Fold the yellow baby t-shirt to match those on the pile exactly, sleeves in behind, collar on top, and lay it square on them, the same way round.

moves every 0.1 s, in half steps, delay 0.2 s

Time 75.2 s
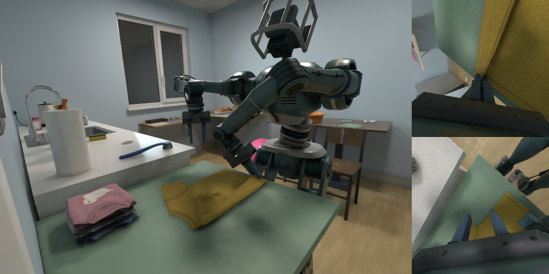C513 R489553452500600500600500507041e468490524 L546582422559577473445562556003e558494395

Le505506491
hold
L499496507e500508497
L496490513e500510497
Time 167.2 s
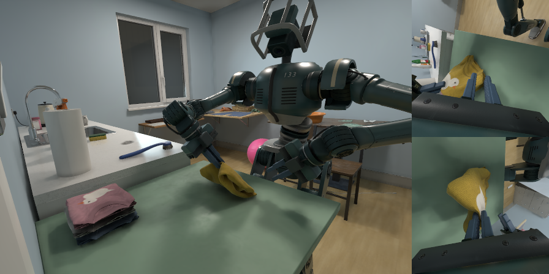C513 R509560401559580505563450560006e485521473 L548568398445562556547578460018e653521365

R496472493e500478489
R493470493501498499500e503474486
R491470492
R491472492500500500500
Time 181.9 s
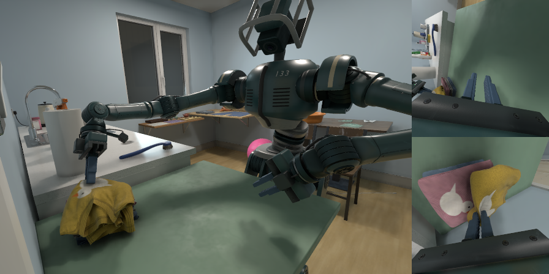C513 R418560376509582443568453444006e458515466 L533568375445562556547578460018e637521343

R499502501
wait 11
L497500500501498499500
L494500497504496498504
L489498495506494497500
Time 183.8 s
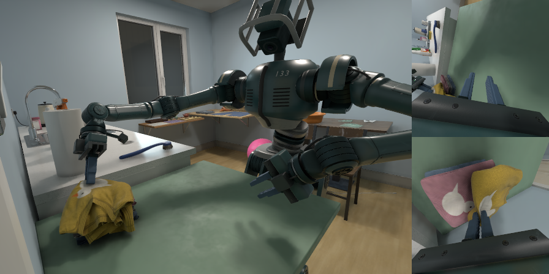C513 R417560376509582443568453443006e458516467 L530568374444561556550579465027e635522342

L457494484522476491504
L454494481525474488500
L454494481525474488504
L453494483525474488500
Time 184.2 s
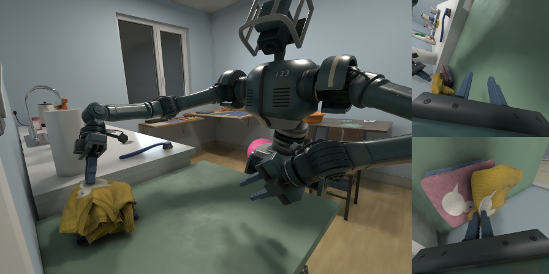C513 R417560376509582443568453443006e458516467 L523567372439556556558580484034e631524341

L451494481525472491504
L453494480525472491500
L454494481525472488504
L454494481525474488500
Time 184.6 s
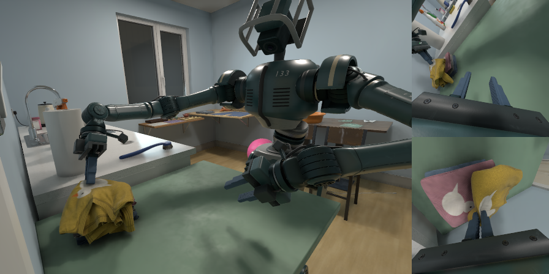C513 R417560376509582443568453443006e458516467 L513566368433551554565575510042e624527341

L453494480525474488504
L453494480527472489500
L453494480525472491504
L454496481524472490500e467492494
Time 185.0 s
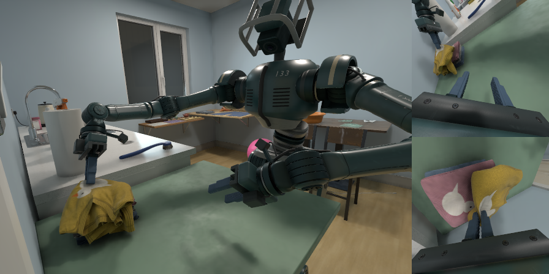C513 R417560376509582443568453443006e458516467 L503565364427548549567565536050e618528340

L454496481525474488504
L454494478525474488500
L454496478525472488500
L454496478524472490500
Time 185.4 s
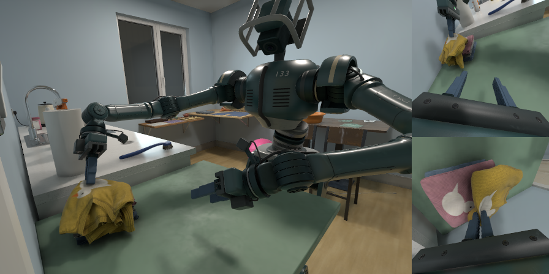C513 R417560376509582444568453443006e458516467 L494564360422545543562551560058e611527339

L454496481527472489500
L454496481527474489500
L454496478525474488500
L456496480524474490500
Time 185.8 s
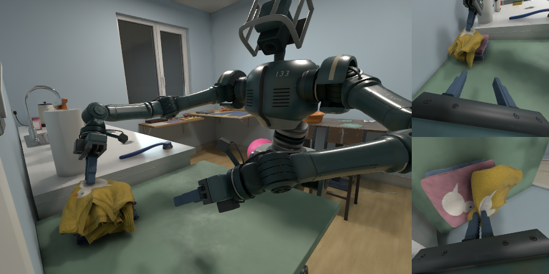C513 R417560376509582443568453443006e458516467 L484563355417544535552533579058e604526338

L457496481524474490500
L463498484521476490500
L469498484518480493500
L476498488514484494500
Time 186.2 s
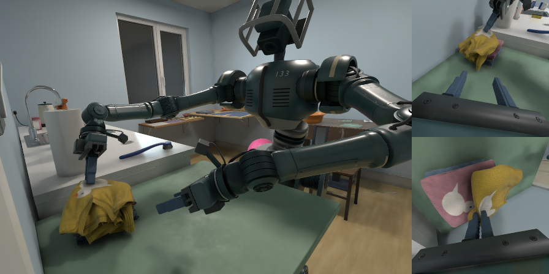C513 R417560376509582443568453443006e458516467 L475562351415545528537514592058e595522338

L481498491511488494500
L487498493507492496500
L491500497506496497500
L496500499503498500500
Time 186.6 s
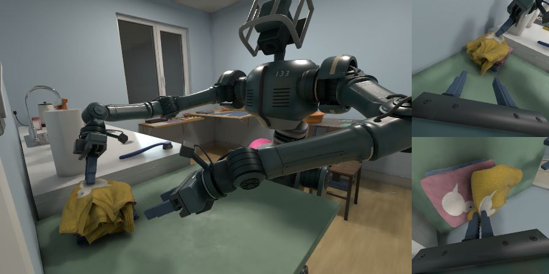C513 R417560376509582443568453443006e458516467 L469561349414547522526502596058e589518339

hold
hold
hold
hold
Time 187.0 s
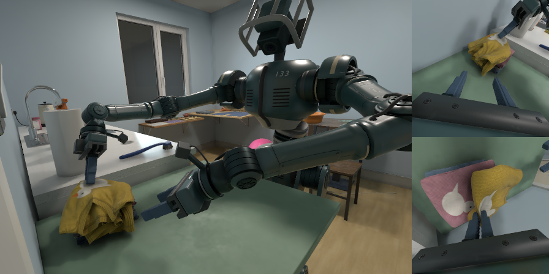C513 R417560376509582443568453443006e458516467 L468562348414547521524500597058e588518339

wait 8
R501498499 L507500498499502499472
R503496497 L518500498499504499500
R506492494 L535500495499508499500
R507490493 L552502492498514496500
R511486488501500501500 L572502488497520494500
